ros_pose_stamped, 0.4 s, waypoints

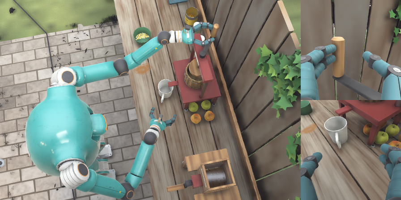R 512 60 156, 47 68 -56, 82 -57 0, 114, tips 0 -66 145, 12 65 147, -12 65 147. L 799 306 537, 98 -16 9, -16 -99 0, 53, tips 0 32 145, 12 -37 147, -12 -39 147. Camera 340 -515 2024, 6 34 -94, 98 -20 -1
right_pose: {position: {x: 0.5123, y: 0.0599, z: 0.1555}, orientation: {x: -0.783, y: -0.409, z: -0.415, w: 0.218}}
right_gripper: {position: 0.1144}
right_thumb: {thumb_x: 0.0000, thumb_y: -0.0665, thumb_z: 0.1454}
right_index: {index_x: 0.0115, index_y: 0.0649, index_z: 0.1468}
right_middle: {middle_x: -0.0115, middle_y: 0.0651, middle_z: 0.1469}
left_pose: {position: {x: 0.7987, y: 0.3060, z: 0.5365}, orientation: {x: 0.673, y: -0.053, z: 0.735, w: 0.061}}
left_gripper: {position: 0.0529}
left_thumb: {thumb_x: 0.0000, thumb_y: 0.0324, thumb_z: 0.1454}
left_index: {index_x: 0.0115, index_y: -0.0366, index_z: 0.1468}
left_middle: {middle_x: -0.0115, middle_y: -0.0386, middle_z: 0.1469}

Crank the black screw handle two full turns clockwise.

right_pose: {position: {x: 0.5125, y: 0.0586, z: 0.1555}, orientation: {x: -0.783, y: -0.408, z: -0.415, w: 0.219}}
right_gripper: {position: 0.1143}
right_thumb: {thumb_x: 0.0000, thumb_y: -0.0664, thumb_z: 0.1454}
left_pose: {position: {x: 0.8458, y: 0.2341, z: 0.5376}, orientation: {x: 0.674, y: -0.042, z: 0.736, w: 0.048}}
left_gripper: {position: 0.0488}
left_thumb: {thumb_x: 0.0000, thumb_y: 0.0343, thumb_z: 0.1454}
left_index: {index_x: 0.0115, index_y: -0.0324, index_z: 0.1462}
left_middle: {middle_x: -0.0115, middle_y: -0.0304, middle_z: 0.1465}
